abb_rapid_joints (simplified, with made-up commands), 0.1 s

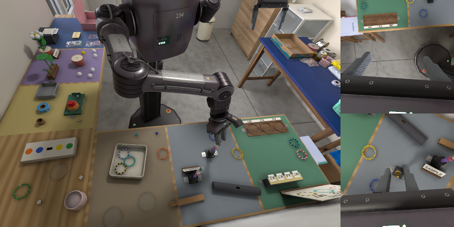R joints 90 11 -99 83 -67 -22 -33, 581 34 174, 45 9 -89, 20 -98 0, 27. L joints 62 137 -27 129 -77 48 -100, 285 422 456, 41 -14 -90, -48 -88 -8, 110. Torso joints 779. Base. Camera 705 -348 794, -46 33 -82, 48 87 8
T_ROB_R: MoveAbsJ [90.1,11.4,-98.8,82.9,-66.9,-22.4,-32.7], v10, fine, tool0;
T_ROB_R: g_MoveTo 26.9;
T_ROB_L: MoveAbsJ [61.9,137.2,-26.8,128.5,-77.2,47.7,-99.9], v10, fine, tool0;
T_ROB_L: g_MoveTo 110.0;
Set_torso [778.6];
Set_base [0.0,0.0,0.0];

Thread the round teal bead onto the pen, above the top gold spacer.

T_ROB_R: MoveAbsJ [90.1,11.9,-98.7,84.3,-67.3,-22.7,-31.9], v60, fine, tool0;
Set_base [0.0,0.1,0.0];
